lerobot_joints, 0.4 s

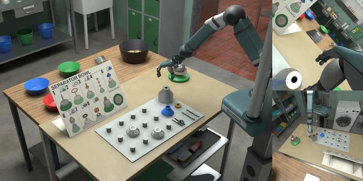R joints -28 33 110 -1 -1, 561 279 151, 1 -1 -100, 88 48 1, 78, tips 15 0 124, 24 93 125, 7 93 125. Torso joints 755. Base. Camera -883 1121 1158, 76 -34 -55, -41 -91 0
{"j1.pos": -27.7, "j2.pos": 33.3, "j3.pos": 110.1, "j4.pos": -0.8, "j5.pos": -1.1, "grip.pos": 81, "thumb_x.pos": 15.1, "thumb_y.pos": 0.2, "thumb_z.pos": 124.2, "index_x.pos": 24.2, "index_y.pos": 92.6, "index_z.pos": 125.2, "middle_x.pos": 6.5, "middle_y.pos": 93.1, "middle_z.pos": 125.3, "t1.pos": 754.7, "forward.pos": 0.0, "left.pos": 0.0, "turn_left.pos": 0.0}

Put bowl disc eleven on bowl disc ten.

{"j1.pos": -37.8, "j2.pos": 32.2, "j3.pos": 114.5, "j4.pos": -4.0, "j5.pos": -0.6, "grip.pos": 81, "thumb_x.pos": 15.3, "thumb_y.pos": 0.0, "thumb_z.pos": 124.2, "index_x.pos": 24.1, "index_y.pos": 93.1, "index_z.pos": 125.1, "middle_x.pos": 6.5, "middle_y.pos": 92.6, "middle_z.pos": 125.3, "t1.pos": 754.6, "forward.pos": 0.0, "left.pos": 0.0, "turn_left.pos": 0.0}
